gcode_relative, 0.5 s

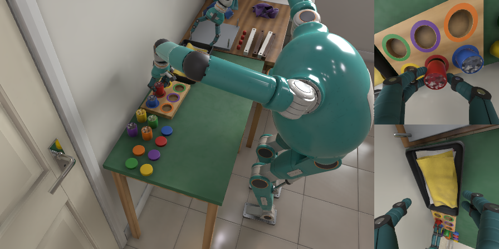R 533 -271 137, 40 32 -86, -92 14 -38, 100, tips 0 -59 146, 12 58 147, -12 57 147. L 630 77 70, 18 -10 -98, 43 91 -1, 34, tips 0 25 145, 12 -26 146, -12 -25 146. Base. Camera 181 1010 1009, 21 -62 -76, -94 -33 1

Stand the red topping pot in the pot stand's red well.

T1 G91 G1 X0.0 Y0.0 Z0.0 A0.0 B0.0 C0.0 S99.7
T2 G91 G1 X0.0 Y0.2 Z-11.5 A0.0 B0.0 C0.0 S19.4
